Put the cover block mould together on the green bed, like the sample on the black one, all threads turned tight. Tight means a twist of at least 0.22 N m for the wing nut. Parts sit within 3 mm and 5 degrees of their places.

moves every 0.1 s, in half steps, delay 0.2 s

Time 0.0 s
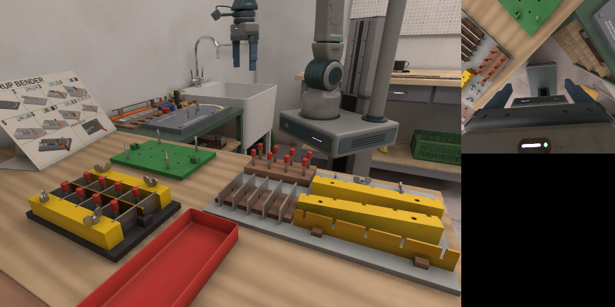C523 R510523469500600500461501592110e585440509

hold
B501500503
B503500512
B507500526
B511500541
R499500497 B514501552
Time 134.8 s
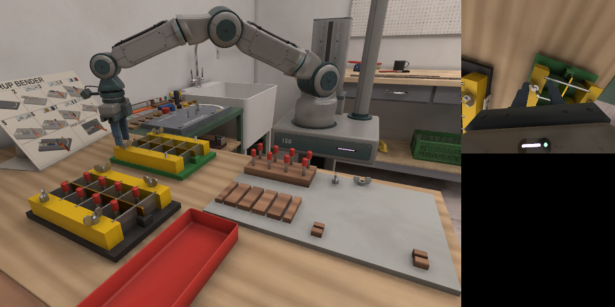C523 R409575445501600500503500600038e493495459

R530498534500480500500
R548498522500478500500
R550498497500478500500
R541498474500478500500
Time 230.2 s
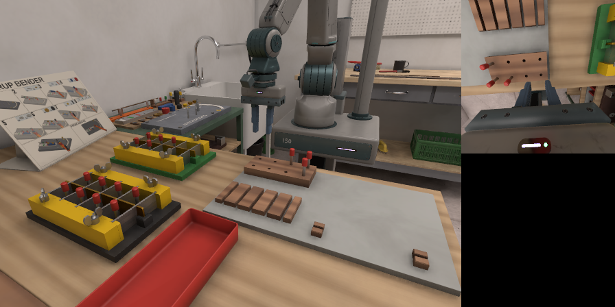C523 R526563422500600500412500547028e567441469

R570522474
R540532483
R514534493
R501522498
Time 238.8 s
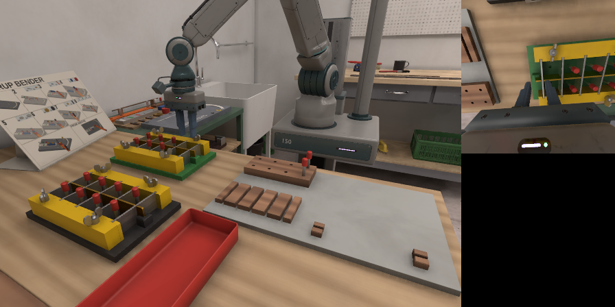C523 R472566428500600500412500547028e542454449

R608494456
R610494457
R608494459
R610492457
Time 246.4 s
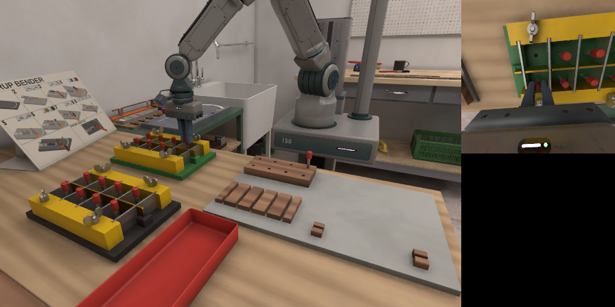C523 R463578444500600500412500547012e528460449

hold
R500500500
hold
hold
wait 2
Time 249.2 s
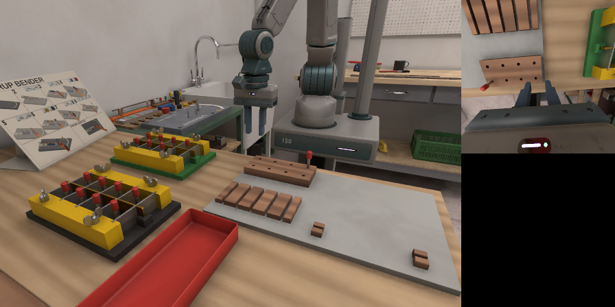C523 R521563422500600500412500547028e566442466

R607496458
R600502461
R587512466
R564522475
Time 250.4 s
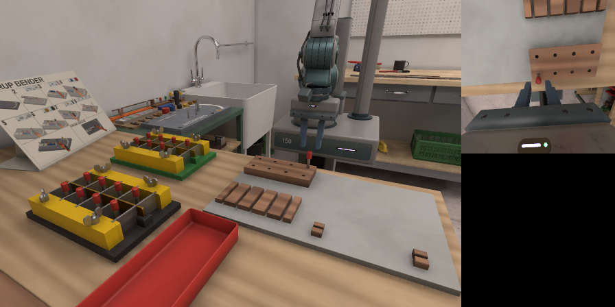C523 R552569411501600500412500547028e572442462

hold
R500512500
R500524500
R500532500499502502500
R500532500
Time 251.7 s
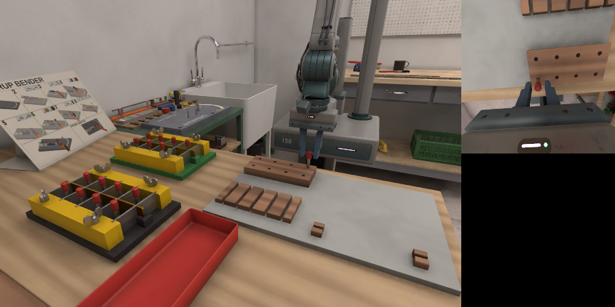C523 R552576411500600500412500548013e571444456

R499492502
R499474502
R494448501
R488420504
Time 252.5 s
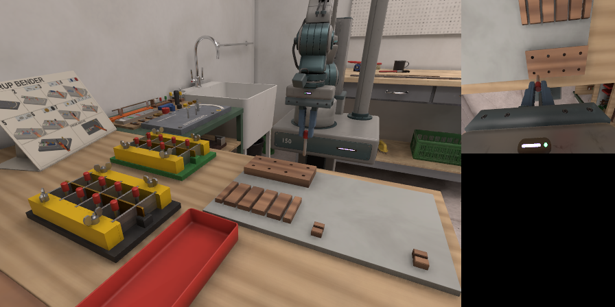C523 R545558412500600499412500548012e571440473

R386494528
R384500527
R384500527
R386500528e469514449
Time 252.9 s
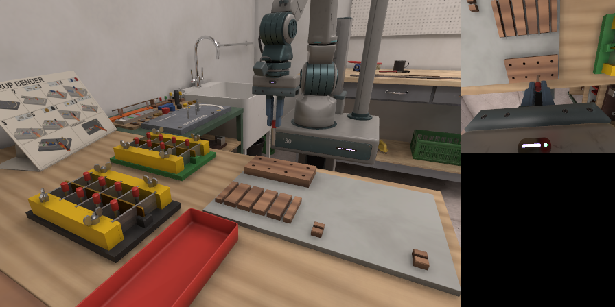C523 R522555417500600499412501548012e567441469

R386500528
R385500525
R384500527
R383500528500500500500
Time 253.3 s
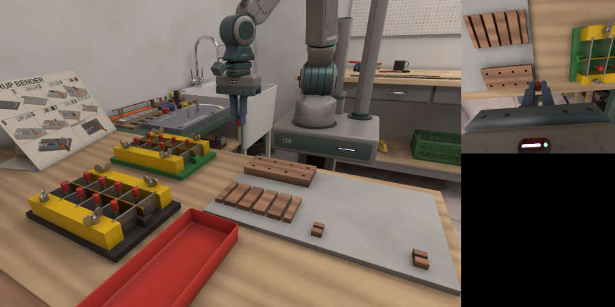C523 R498555423500600499412500547012e560444459

R386500528
R386500528
R390510526
R395524524
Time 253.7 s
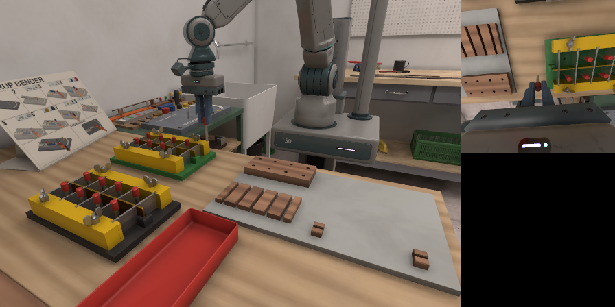C523 R475555428501600499412501547012e546451451

R416546519
R446568513
R475574505
R494562501
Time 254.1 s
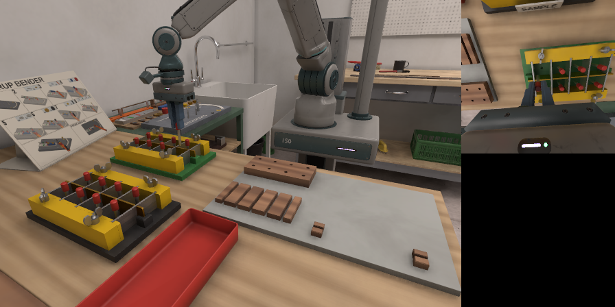C523 R457564432501600499412501547012e531460446

R500540500
R502518501
R500504500
hold
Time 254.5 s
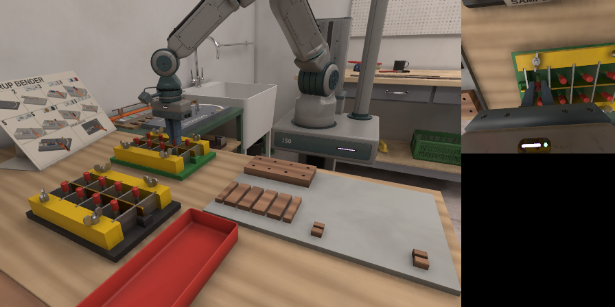C523 R456574432500600499412501547012e527464444

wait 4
R500502500
R499502497
R499506497
R499506497502500501500
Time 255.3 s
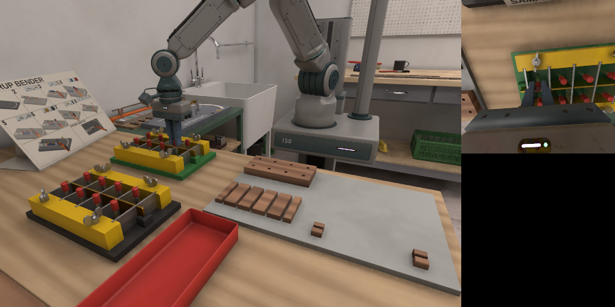C523 R456574432500600499412501547012e527464444

R500508500
R500510500
R499512502
R500512500
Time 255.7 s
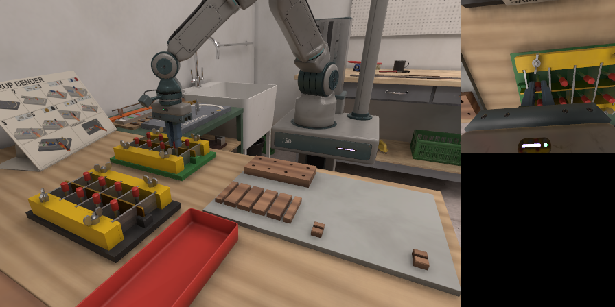C523 R456575431500600500412500548012e527465443

R500512500
R500512500
R500508500
hold
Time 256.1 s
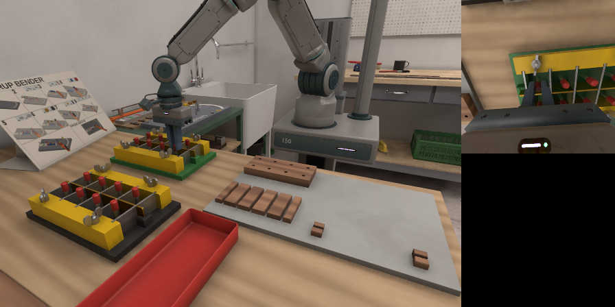C523 R456578432500600500412500547012e525466442

hold
R500504500501500498514
hold
hold
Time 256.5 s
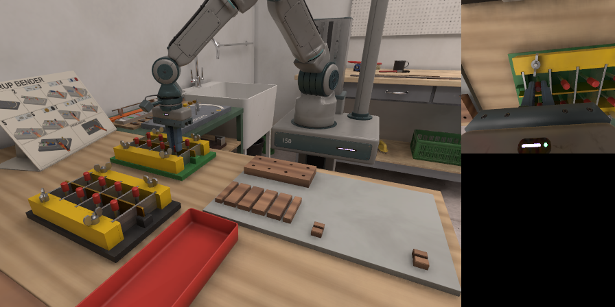C523 R456578432500600500412500547014e525466442

hold
R502494501
R500478500e512492500
R502456501e521482504
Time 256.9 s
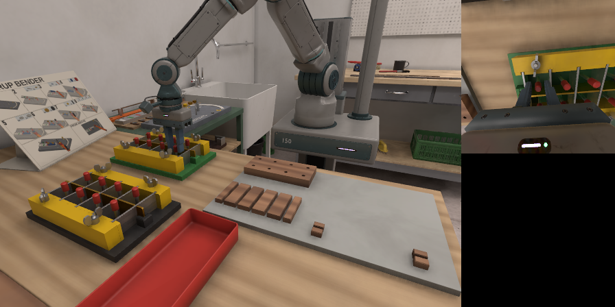C523 R456578432500600500412500548026e525466442

R504424501e533468515
R513402506e545458527
R532402516e558450536
R553416528e567446544
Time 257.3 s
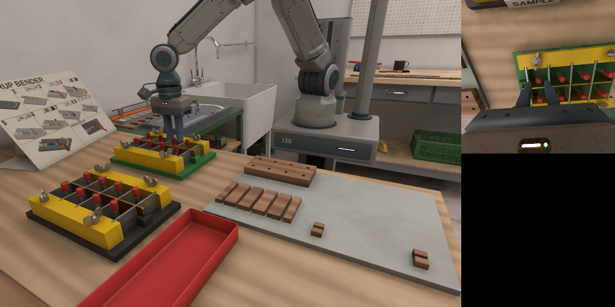C523 R457565432500600500412500547026e531460445

R571438537e571444552
R577458539498500499500e569452555
R565474533
R545484522
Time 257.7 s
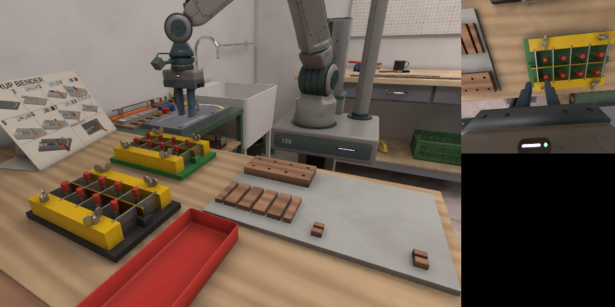C523 R470551439500600500412500547026e545449455

R521492512
R508498503
hold
hold
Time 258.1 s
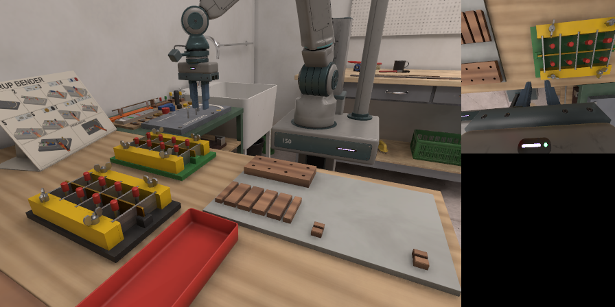C523 R476549442500600499412500547026e551446460

hold
hold
hold
hold
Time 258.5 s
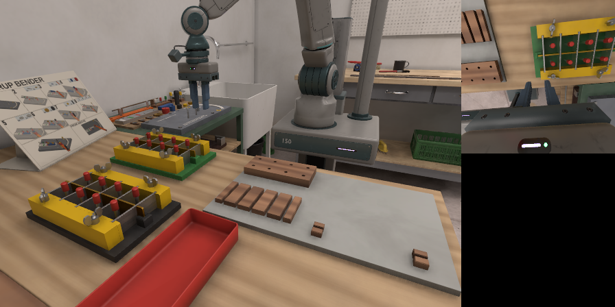C523 R476549442500600500412500547026e551446460

hold
hold
hold
hold
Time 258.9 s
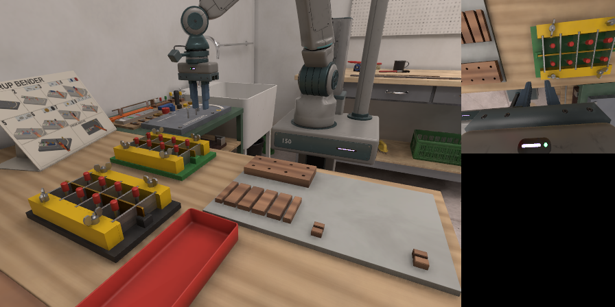C523 R476549442500600500412500547026e550446460

hold
hold
hold
hold
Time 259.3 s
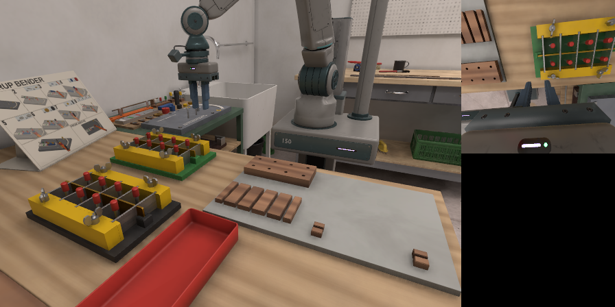C523 R476549442500600500412500547026e550446460

hold
hold
hold
hold
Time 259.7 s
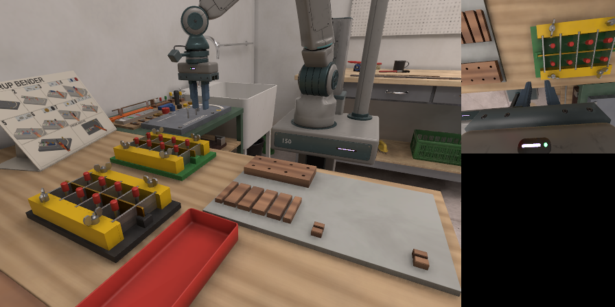C523 R476549442500600500412500547026e550446460

done
